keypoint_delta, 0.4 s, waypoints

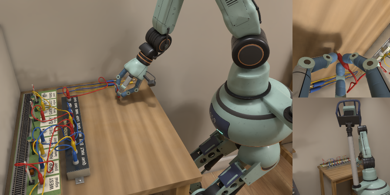R -100 573 906, -58 79 -18, -76 -61 -22, 11, tips 0 -17 147, 10 5 146, -11 4 147. Base. Camera 612, 0 55 83, 100 0 0

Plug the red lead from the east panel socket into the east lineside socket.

R500506500492493497509507502t500500501i489497495m512497494 B500500500
